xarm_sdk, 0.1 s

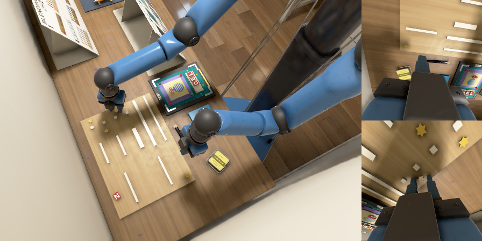R 654 -181 22, 0 0 -100, 82 -57 0, 28. L 503 131 134, 21 -1 -98, -4 -100 0, 0. Base. Camera 686 328 1022, -23 -32 -92, -89 45 6
right.set_servo_cartesian([653.6, -180.7, 21.8, 179.9, -0.1, 55.5])
right.set_gripper_position(254)
left.set_servo_cartesian([502.9, 131.0, 134.2, 179.8, -12.1, -2.4])
left.set_gripper_position(0)
base.move(0.0, 0.0, 0.0)

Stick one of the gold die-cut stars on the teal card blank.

right.set_servo_cartesian([653.1, -180.7, 20.2, 179.8, -0.1, 55.6])
left.set_servo_cartesian([502.5, 131.1, 134.4, 179.8, -12.1, -2.4])
left.set_gripper_position(3)
base.move(-0.2, 0.0, 0.0)
